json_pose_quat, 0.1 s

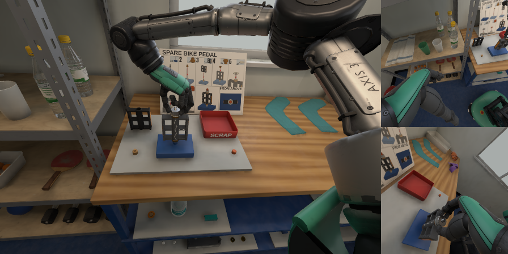R 516 -209 1027, -1 0 -100, -49 -87 0, 24, tips 15 24 125, 24 63 126, 7 63 125, -10 40 66, -21 39 60. L 401 346 1208, -31 -29 -91, -95 13 29, 96, tips 15 12 123, 21 -106 124, 4 -106 125, -13 -107 122, -28 -104 102. Base. Head -28 32. Camera 143 -42 1289, 67 -40 -63, -47 -88 7
{"right": {"position": [0.516, -0.209, 1.027], "rotation": [0.001, -0.967, 0.254, 0.004], "gripper": 0.024, "thumb": [0.015, 0.024, 0.125], "index": [0.024, 0.063, 0.126], "middle": [0.007, 0.063, 0.125], "ring": [-0.010, 0.040, 0.066], "little": [-0.021, 0.039, 0.060]}, "left": {"position": [0.401, 0.346, 1.208], "rotation": [0.218, 0.660, -0.719, -0.001], "gripper": 0.096, "thumb": [0.015, 0.012, 0.123], "index": [0.021, -0.106, 0.124], "middle": [0.004, -0.106, 0.125], "ring": [-0.013, -0.107, 0.122], "little": [-0.028, -0.104, 0.102]}, "base": [0.000, 0.000, 0.000], "head": [-0.490, 0.551]}

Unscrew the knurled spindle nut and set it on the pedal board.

{"right": {"position": [0.516, -0.210, 1.026], "rotation": [0.003, -0.985, 0.171, 0.003], "gripper": 0.008, "thumb": [0.015, 0.027, 0.124], "index": [0.024, 0.060, 0.126], "middle": [0.007, 0.060, 0.125]}, "left": {"position": [0.401, 0.346, 1.209]}}
